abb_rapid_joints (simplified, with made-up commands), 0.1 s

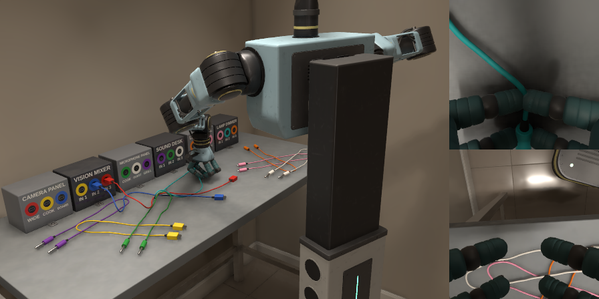R joints 28 95 -51 127 79 -69 -69, 332 -368 140, 0 0 -100, -26 97 0, 24, tips 19 -20 109, 19 20 109, -19 20 109, -19 -20 109. L joints 58 8 -83 51 63 -72 -112, 527 61 -3, 0 1 -100, 92 39 0, 0, tips 19 5 106, 19 -6 107, -19 -11 108, -19 12 108. Torso joints 836. Base. Camera -801 770 641, 81 -49 -33, -53 -85 -4
T_ROB_R: MoveAbsJ [28.0,95.2,-50.9,127.5,79.4,-69.1,-68.8], v10, fine, tool0;
T_ROB_R: g_MoveTo 23.8;
T_ROB_R: Set_thumb [18.6,-19.8,108.7];
T_ROB_R: Set_index [18.6,20.2,108.9];
T_ROB_R: Set_middle [-18.6,19.7,109.1];
T_ROB_R: Set_ring [-18.6,-20.0,109.1];
T_ROB_L: MoveAbsJ [58.4,7.9,-83.1,51.0,63.3,-72.3,-111.8], v10, fine, tool0;
T_ROB_L: g_MoveTo 0.0;
T_ROB_L: Set_thumb [18.5,4.9,106.4];
T_ROB_L: Set_index [18.6,-6.0,107.3];
T_ROB_L: Set_middle [-18.6,-11.4,107.6];
T_ROB_L: Set_ring [-18.6,11.5,107.7];
Set_torso [835.5];
Set_base [0.0,0.0,0.0];

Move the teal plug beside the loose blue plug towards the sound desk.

T_ROB_R: g_MoveTo 24.0;
T_ROB_R: Set_thumb [18.6,-19.9,108.8];
T_ROB_R: Set_index [18.6,20.5,109.1];
T_ROB_R: Set_middle [-18.6,19.6,108.8];
T_ROB_R: Set_ring [-18.6,-19.7,108.7];
T_ROB_L: MoveAbsJ [58.5,7.9,-83.1,51.1,63.4,-72.5,-111.8], v10, fine, tool0;
T_ROB_L: g_MoveTo 33.9;
T_ROB_L: Set_thumb [18.5,26.9,114.4];
T_ROB_L: Set_index [18.6,-30.0,114.3];
T_ROB_L: Set_middle [-18.6,-30.4,114.6];
T_ROB_L: Set_ring [-18.6,30.5,114.7];
